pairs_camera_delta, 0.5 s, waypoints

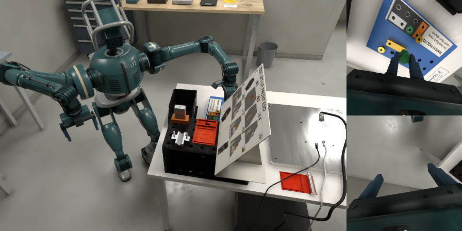R -393 74 1055, 4 73 68, 85 -38 36, 110. L 296 -77 1347, 5 73 68, -12 -67 73, 24. Base. Camera 1022, -4 -73 -68

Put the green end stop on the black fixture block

R: position x=+0 y=+0 z=+0 | L: position x=-126 y=-44 z=-136 rotation rx=-1.0 ry=-21.1 rz=-19.1 grip=-14 | base forward=+0 left=+0 turn_left=+0.0
